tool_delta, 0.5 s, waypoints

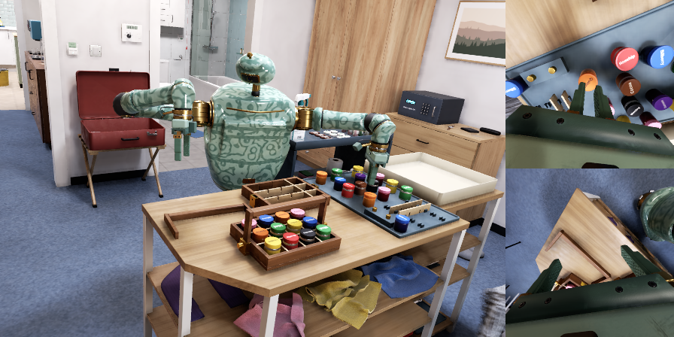R -198 433 1241, 6 98 -19, 7 19 98, 110. L 502 505 1358, 0 100 0, 1 0 100, 17. Base. Camera 617, 3 35 94, 100 -10 0

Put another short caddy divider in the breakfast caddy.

R500500500 L345488530499500434500 B500500500
